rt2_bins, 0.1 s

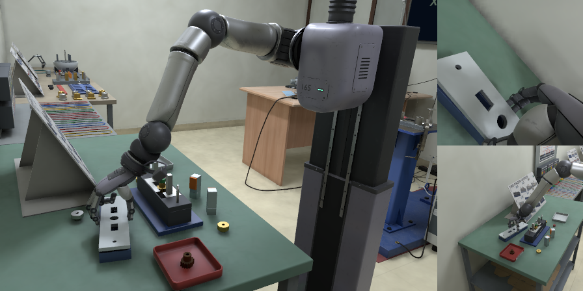R 620 -124 34, 0 1 -100, 94 -35 0, 53, tips 15 3 104, 18 68 105, 3 68 105, -8 34 56. Base. Camera 886 547 436, -61 -73 -31, -78 63 5

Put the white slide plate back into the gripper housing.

0 122 127 140 127 128 130 134 128 128 128 128 128 128 128 128 128 128 128 128 128 128 128
